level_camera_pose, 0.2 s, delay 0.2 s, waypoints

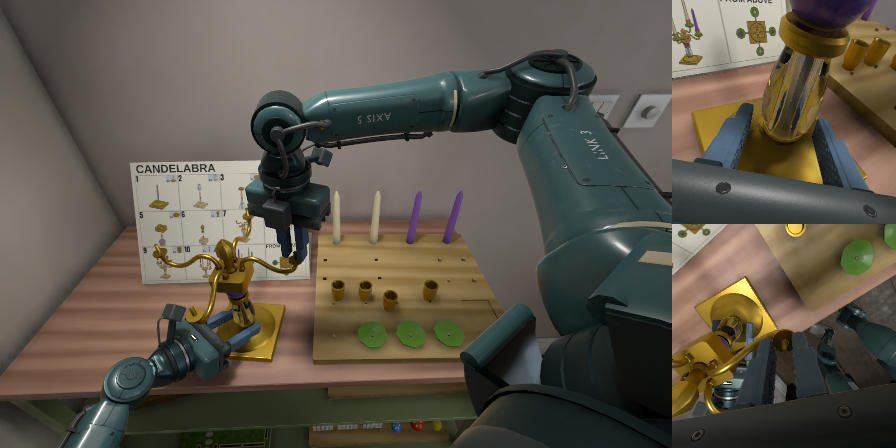R -68 327 358, 0 100 1, 94 1 -34, 16. L -187 523 361, 58 33 75, 79 0 -61, 54. Base. Head -35 37. Camera 567, 0 61 80, 100 0 0
R483582339500600501594501466016 L453631340558533575579500439054 B500500500 E500500

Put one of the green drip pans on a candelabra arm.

R487578344499600501594501467056 L453632340557535574579501439054
